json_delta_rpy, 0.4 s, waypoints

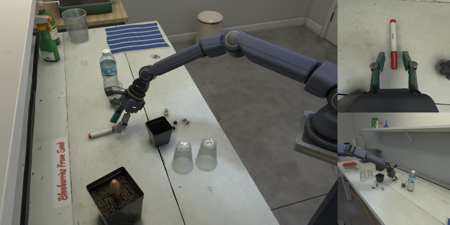R 757 127 30, 36 45 -82, 78 -62 0, 46. Camera 231 700 771, 35 -65 -67, -88 -48 0

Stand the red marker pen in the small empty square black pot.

{"arm": {"position": {"x": 0.1, "y": 0.2, "z": -11.1}, "rotation": {"roll": 0.0, "pitch": -0.1, "yaw": -0.1}, "grip": 0.06}}
